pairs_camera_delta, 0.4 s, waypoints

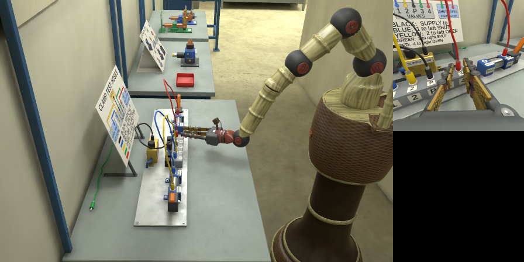R -51 9 1721, -91 -9 40, 39 -50 78, 24. Base. Camera 1880, 3 -84 -54

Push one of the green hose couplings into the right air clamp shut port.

position x=+138 y=-40 z=-10 rotation rx=-5.3 ry=+16.1 rz=-17.8
